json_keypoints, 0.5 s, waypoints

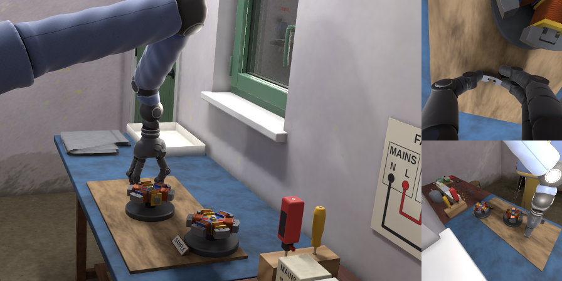R 653 240 35, 1 0 -100, -98 -20 -1, 33, tips 0 -29 176, 15 24 177, -15 30 178. Base. Camera 142 -1367 690, 40 88 -27, 92 -39 8
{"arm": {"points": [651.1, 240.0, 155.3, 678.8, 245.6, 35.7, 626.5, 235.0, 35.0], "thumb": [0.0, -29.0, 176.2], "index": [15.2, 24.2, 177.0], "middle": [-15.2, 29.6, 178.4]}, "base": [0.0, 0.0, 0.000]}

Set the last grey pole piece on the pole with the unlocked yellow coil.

{"arm": {"points": [648.7, 225.8, 214.7, 663.9, 228.9, 94.9, 636.4, 223.3, 94.5], "thumb": [0.0, -7.7, 169.1], "index": [15.2, 9.1, 172.4], "middle": [-15.2, 5.8, 171.0]}}
